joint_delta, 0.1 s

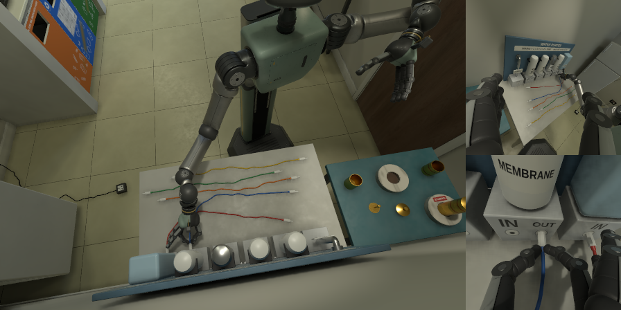R joints 4 25 43 91 -39 -52 105, 550 -673 49, 67 -37 -64, -28 -93 24, 2, tips 0 -12 144, 23 93 137, 0 8 146, -23 88 140. L joints 89 75 -35 135 -55 24 -132, 425 128 535, 46 -81 -37, -77 -57 30, 126, tips 0 76 145, 23 -74 147, 0 -74 147, -23 -74 147. Torso joints 752. Base. Camera 703 -468 1138, -38 12 -92, 40 91 -5

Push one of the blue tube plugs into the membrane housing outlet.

R490493512513489504504498t500504499i500501500m500491497r500505497 L500501501501500501501500 B501500501
